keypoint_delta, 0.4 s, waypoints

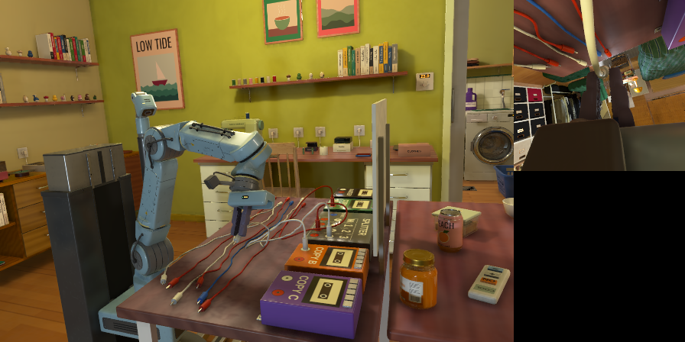R -63 283 800, -21 84 -50, 82 -12 -56, 11. Base. Camera 392, -1 19 98, 100 7 0

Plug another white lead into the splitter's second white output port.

R542443537562531562539532567
